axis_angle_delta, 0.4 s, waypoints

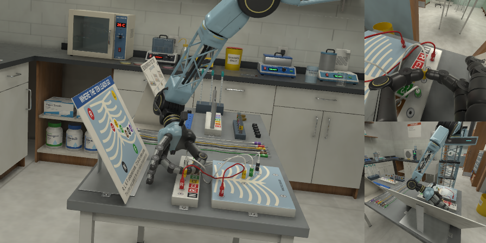R 697 -66 854, -11 86 -50, 99 13 1, 2, tips 0 -15 159, 30 97 176, 0 10 161, -30 95 176. Camera 909 1137 1298, -15 -96 -24, -99 14 9

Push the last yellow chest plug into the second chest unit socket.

position: 0.1 -1.0 -0.2; rotation: 0.53 -0.79 0.31 0.1; gripper: 0.0; thumb: 0.0 1.7 -1.2; index: 0.0 0.0 0.0; middle: 0.0 -2.7 -2.0; ring: 0.0 0.0 0.0
